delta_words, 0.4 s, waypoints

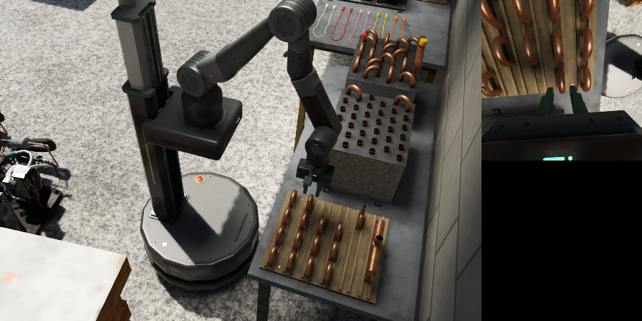R 233 1168 948, 0 100 0, -94 -1 34, 30. Base. Camera 1254, 0 73 68, 100 0 0

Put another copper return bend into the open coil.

R down 46 tipaway 0 B500500500
